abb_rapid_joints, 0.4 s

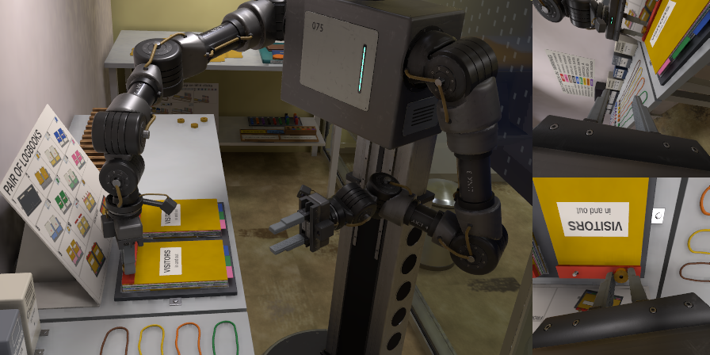R joints 81 -3 -100 47 -77 0 157, 608 -59 906, 0 -1 -100, 29 96 -1, 24. L joints -12 17 -70 128 69 -7 -109, 366 113 969, 99 -6 -10, -10 1 -100, 40. Torso joints 826. Base. Camera 1024 861 1616, -57 -68 -46, -78 62 5
T_ROB_R: MoveAbsJ [80.9,-2.8,-100.5,46.9,-76.8,-0.3,157.5], vmax, fine, tool0;
T_ROB_R: g_MoveTo 23.8;
T_ROB_L: MoveAbsJ [-12.0,17.2,-70.3,127.9,68.7,-7.1,-108.9], vmax, fine, tool0;
T_ROB_L: g_MoveTo 39.9;
Set_torso [825.9];
Set_base [0.0,0.0,0.0];

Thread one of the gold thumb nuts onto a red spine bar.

T_ROB_R: MoveAbsJ [80.7,-2.9,-100.5,46.6,-76.7,-0.3,157.6], vmax, fine, tool0;
T_ROB_R: g_MoveTo 38.8;
Set_base [0.1,0.0,0.0];
